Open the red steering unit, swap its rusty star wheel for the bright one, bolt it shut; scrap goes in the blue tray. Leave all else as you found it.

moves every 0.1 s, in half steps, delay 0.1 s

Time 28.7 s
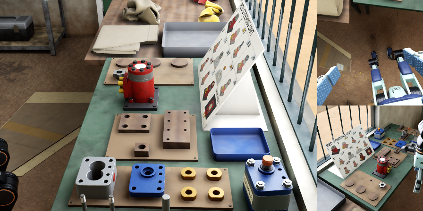C532 R398603600500600500534500406138e328499557

hold
B501499500
B504495499
B508490497
B512485495
B515480494
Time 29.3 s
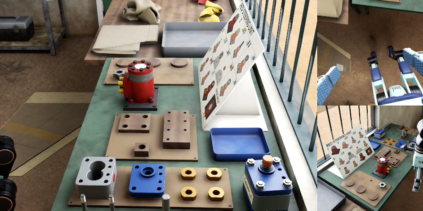C532 R401603597501600500534500406138e332499555

B519476494
B522473493
B524469491
B525467490
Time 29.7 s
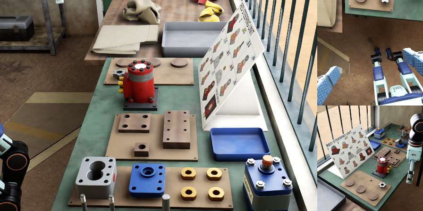C532 R417603586500600500531500405138e345499546

B527465490
B529464490
B529463490
B529463489
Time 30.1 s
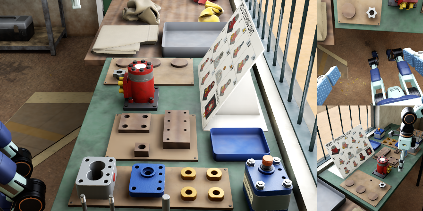C532 R432603574500600500529500404138e362499534

B528464490
B527465490
B525468491
B524470491
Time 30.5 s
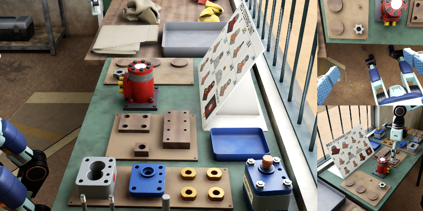C532 R450603559500600500526500403138e378499522

B521474493
B518477494
B514482495
B511486496
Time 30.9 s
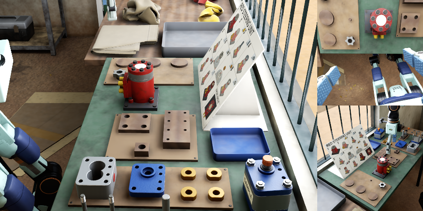C532 R462603548500600500524500403138e388499513

B507491497
hold
hold
hold
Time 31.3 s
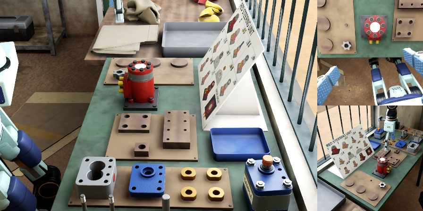C532 R466603545500600500523500403138e391499511

hold
hold
R516508498500532500460
R532516495500566500460
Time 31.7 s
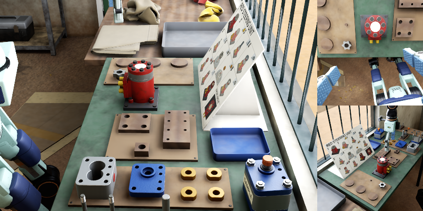C532 R466603545500600500520500402138e392499512

R547524494501590501460
R552526494501604501460
R554526493500608500460
R554530493500610500460
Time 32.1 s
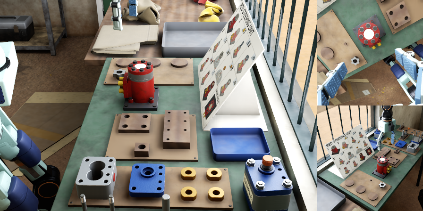C532 R477609543500600500442500418090e401503518

R549538494500602500460
R545550493499592499460
R531566496499560499460
R513572498501526499472
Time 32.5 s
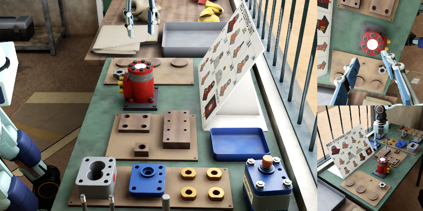C532 R487620542499600500405499469032e411508525

R503560500501508499500
R500542500
R499522501
hold
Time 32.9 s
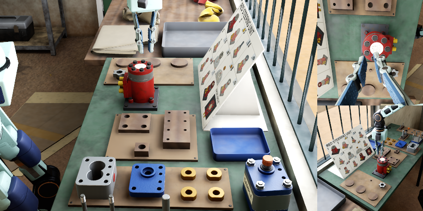C532 R487630542500600500404500473019e415511527

hold
hold
R508510500
R516522501
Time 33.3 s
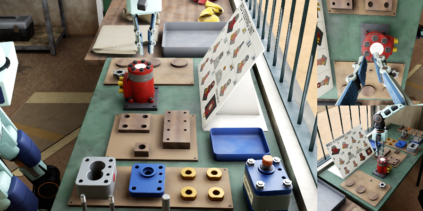C532 R487630542500600500404500473019e416511527

R514532502
R508534500
R503530500
R501524501
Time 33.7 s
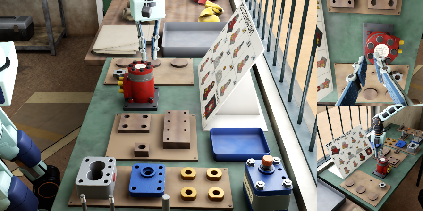C532 R490638542500600500404500473019e420515529

R500516500
hold
hold
hold
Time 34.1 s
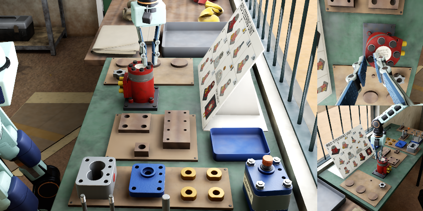C532 R490640542500600500404500472019e421516529

hold
R499500501500484500490
R499500501500464500500
R500500500500436500500
R501500499501426499504
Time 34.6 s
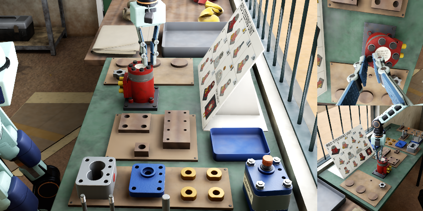C532 R489640542500600500411500455014e422515528

R501500499501486499500
R500500500500558500500
R499502501499594501500
R500502503499588501490
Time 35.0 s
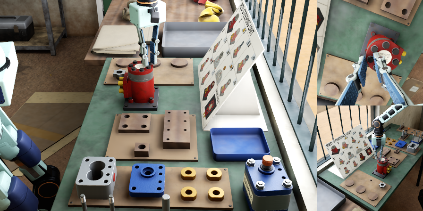C532 R489640542500600500408500461019e421515529

R500500500500516500500
R500500500501440499500
R500498500501406499500
R503498500500414500506
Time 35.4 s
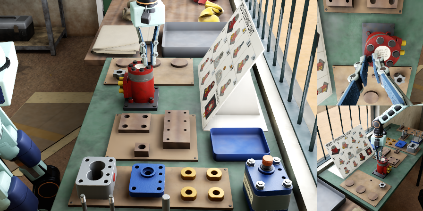C532 R489640542500600500414500448012e421515527

R503498500500484500500
R500500500500560500500
R497502500500596500500
R499500501500590500490
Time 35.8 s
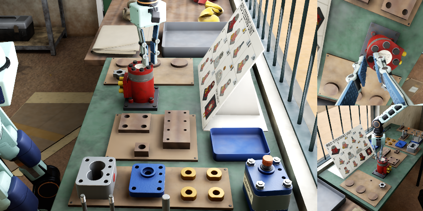C532 R489640542500600500405500470019e421515529

R500500500500518500500
R500500500500440500500
R501500501500404500500
R501500501500414500505
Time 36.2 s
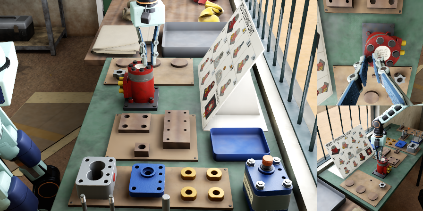C532 R489640542500600500414500449014e421515528

R501500501500484500500
R501500501500558500500
R497500500500594500500
R499500499500588500489
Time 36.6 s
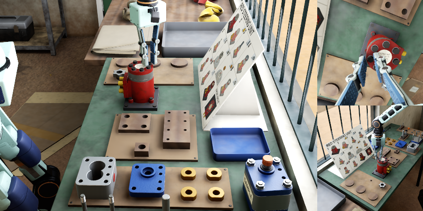C532 R489640542500600500408500461019e421515530

R500500500500518500500
R503500500500440500500
R501500499501404499500
R501500499501412499506
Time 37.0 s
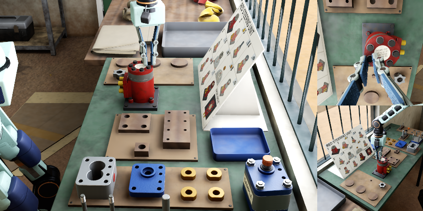C532 R489640542500600500414500449012e421515528

R503500500500482500500
R501500501500560500500
R499500501500596500500
R497500500500588500490
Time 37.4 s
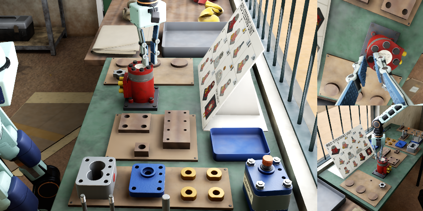C532 R489640542500600500404500471019e421515529

R499500499500516500500
R501500499500440500500
R501500501500404500500
R501500501500412500505
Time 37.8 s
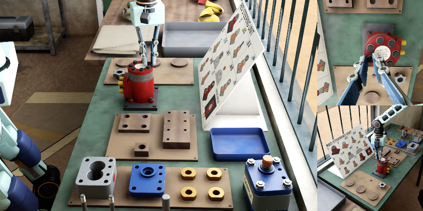C532 R489640542500600500414500449014e421515528

R501500501500482500500
R500500500500558500500
R497500500501594501500
R500500500501588501489
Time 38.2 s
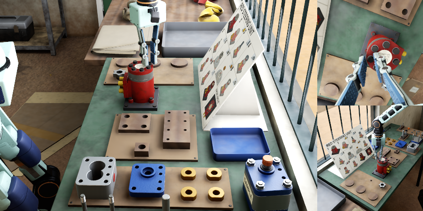C532 R489640542500600500408500461019e421515529

R501500499500518500500
R500500500499440499500
R501500501500406500500
R501500501500414500507
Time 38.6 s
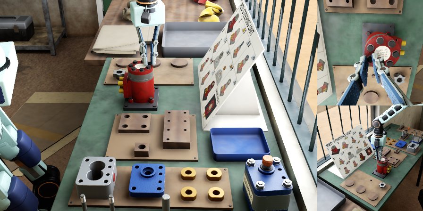C532 R489640542500600500414500449012e422515528

R501500501501484499500
R500500500500558500500
R497500500500594500500
R500500500500588500489
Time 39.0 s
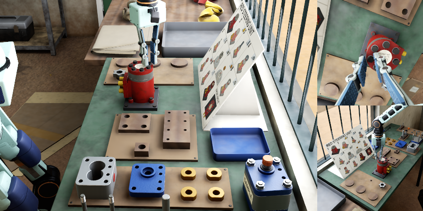C532 R489640542500600500408500461020e421515529

R500500500500520500500
R501500499500442500500
R501500501500404500500
R501500501500410500505
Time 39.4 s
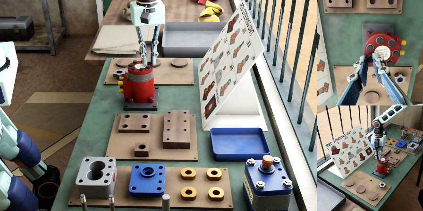C532 R489640542500600500409500458014e421515528

R501500501501482499500
R501500501500560500500
R497500500500596503500
R500500500500590500489
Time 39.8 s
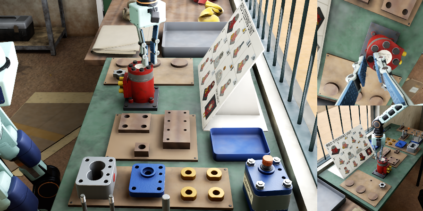C532 R489640542500600500405500470019e421515529

R501500499500518500500
R500500500500440500500
R501500499501404499500
R501500499501412499506
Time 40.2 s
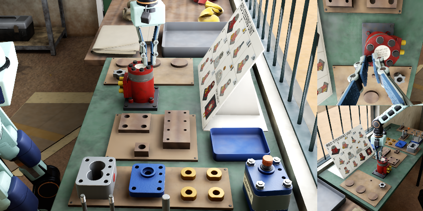C532 R489640542500600500409500458012e421515528

R501500499500482500500
R501500501500560500500
R499502501500594500500
R500500500500586500490
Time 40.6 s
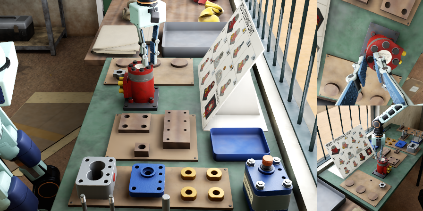C532 R489640542500600500404500471019e421515529

R500500500500516500500
R500500500500440500500
R501500501500404500500
R501500501500412500505
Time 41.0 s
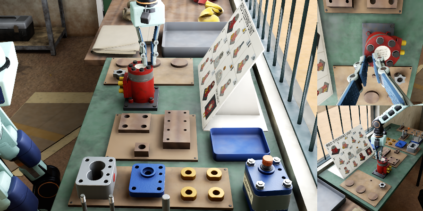C532 R489640542500600500410500457014e421515528

R501500501500484500500
R500500500500556500500
R497500500500584500500
R500500500500574500500
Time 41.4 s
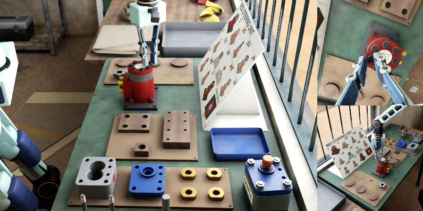C532 R489640542500600500409500459019e421515529

R500500500500544500500
R500500500500514500500
hold
hold
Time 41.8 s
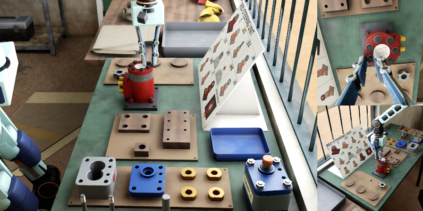C532 R489640542500600500401500486019e420516531

R500500500500468500489
R500500500500436500500
R501500499500414500500
R501500499500418500505
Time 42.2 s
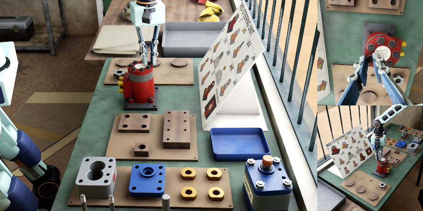C532 R489640542500600500415500448013e421515528

R503500500500486500500
R501500501500560500500
R499502501501596501500
R497500500500590500490
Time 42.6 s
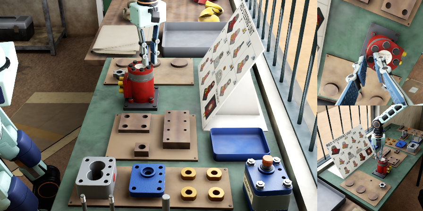C532 R489640542500600500408500461019e421515529

R499500499500516500500
R500500500500440500500
R500500500500404500500
R501500499501414499505
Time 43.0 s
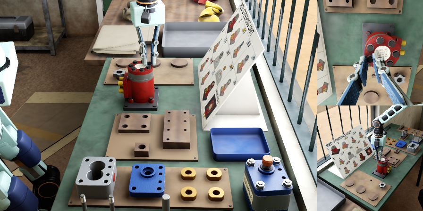C532 R489640542500600500410500457014e421515528

R503500500501484499500
R500500500500558500500
R499500501499594501500
R499500501499588501489
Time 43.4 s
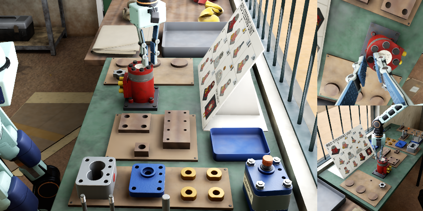C532 R489640542500600500405500470019e421515529

R500500500500518500500
R500500500501440499500
R501500499501404499500
R501498499500412500506
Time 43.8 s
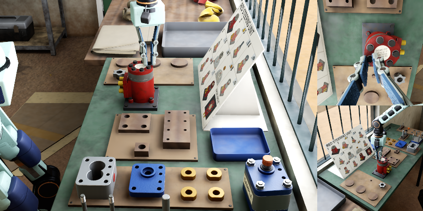C532 R489640542500600500414500449012e421515528

R503498500500484500500
R503500500500560500500
R499502501500594500500
R499500501500586500490
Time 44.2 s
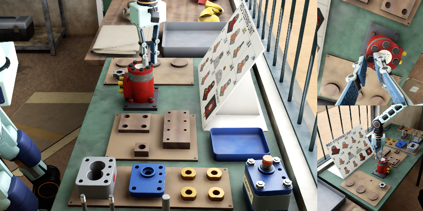C532 R489640542500600500408500461019e421515529

R499500499500518500500
R500500500500440500500
R501500501500404500500
R501500501500412500505
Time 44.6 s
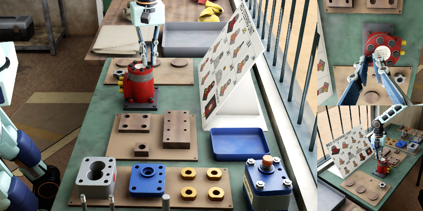C532 R489640542500600500414500450014e421515528

R501500501500482500500
R500500500500560500500
R497500500500594500500
R500500500500588500489
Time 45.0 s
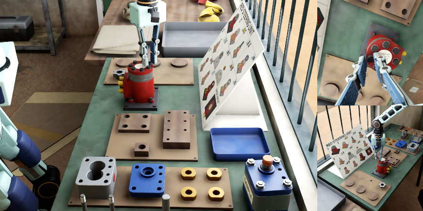C532 R489640542500600500408500461019e421515530

R501500499500518500500
R501500499500442500500
R501500499501404499500
R501500499501412499506
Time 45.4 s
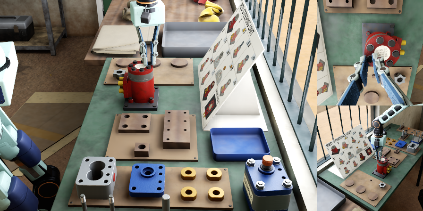C532 R489640542500600500409500458012e421515528

R503500500500482500500
R501500501500558500500
R499500501500596500500
R497500500501588501490
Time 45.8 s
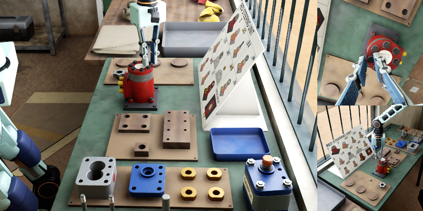C532 R490640542500600500408500461019e421515529

R500500500501518501500
R500500500500438500500
R501500501499404499500
R501500501500414500505
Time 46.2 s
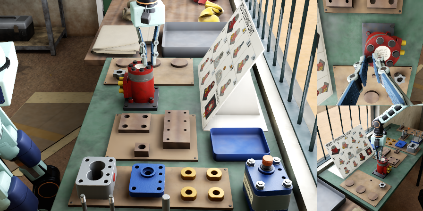C532 R489640542500600500410500457014e421515528

R501500501500482500500
R500500500500558500500
R497500500500594500500
R499500499500590500489
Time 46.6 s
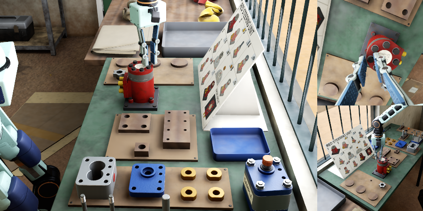C532 R489640542500600500408500461019e421515530

R500500500500516500500
R500500500500442500500
R501500501500404500500
R503500500501410499506
